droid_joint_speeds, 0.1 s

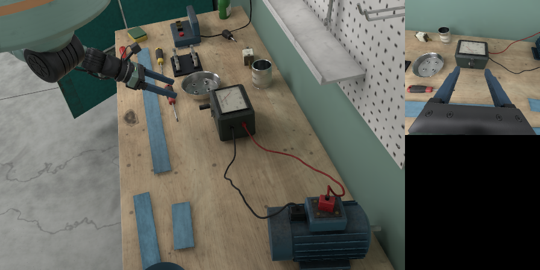R joints -139 98 133 142 -4 -9 121, 289 198 206, 80 0 -60, 0 -100 0, 60. Torso joints 781. Camera 298 -790 924, 4 72 -69, 98 -18 -12

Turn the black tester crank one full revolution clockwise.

done
